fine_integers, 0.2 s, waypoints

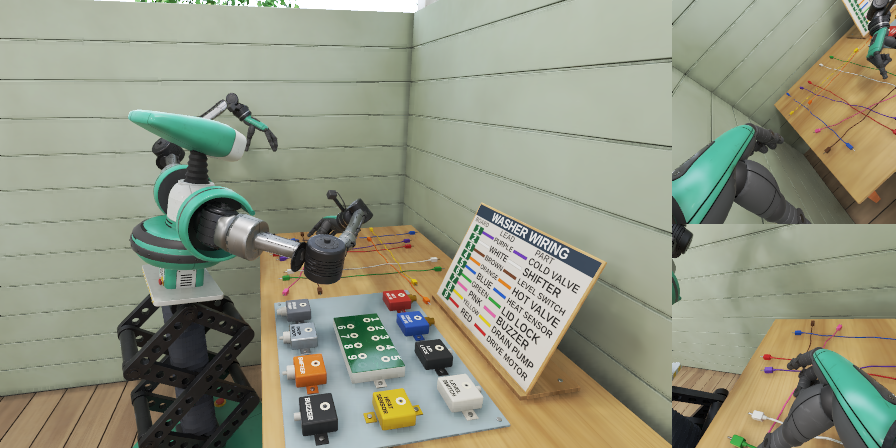R 399 -81 122, -65 28 -71, 39 92 0, 72, tips 15 -12 123, 15 105 124, 7 44 74, -10 40 66, -21 39 60. L 414 388 380, 0 0 -100, -85 52 0, 96, tips 15 12 123, 21 -106 124, 4 -106 125, -13 -107 122, -28 -104 102. Base. Camera -182 -1181 594, 50 81 -32, 85 -53 0
39925,-8119,12194,-4730,-23183,-1961,7192,1509,-1226,12300,1513,10544,12367,654,4387,7427,-986,4049,6605,-2143,3867,6009,41403,38837,37994,15377,-27386,-5,9600,1502,1202,12308,2111,-10567,12423,396,-10621,12530,-1255,-10689,12155,-2814,-10440,10220,0,0,0

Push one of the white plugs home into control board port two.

39902,-8097,11808,-4732,-23198,-1965,6628,1509,-777,12450,1513,9594,12567,656,4387,7419,-988,4055,6587,-2122,3867,6005,41427,38839,37981,15375,-27384,-6,9600,1501,1201,12308,2111,-10566,12424,396,-10619,12530,-1255,-10691,12154,-2814,-10439,10221,15,-3,3
